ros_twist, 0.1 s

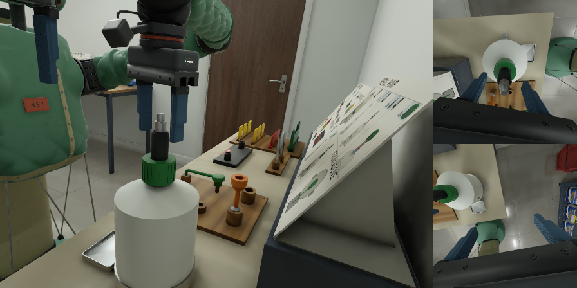R 622 -412 357, 0 0 -100, 0 -100 0, 110. L 707 -234 279, 0 1 -100, -95 32 0, 67. Camera 929 -582 394, -32 90 -31, 93 36 10

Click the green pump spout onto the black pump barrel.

right_twist: {linear: {x: 0.000, y: 0.000, z: 0.000}, angular: {x: 0.00, y: 0.00, z: 0.00}}
right_gripper: {position: 0.110}
left_twist: {linear: {x: -0.006, y: 0.016, z: 0.198}, angular: {x: 0.02, y: -0.05, z: 0.73}}
left_gripper: {position: 0.067}
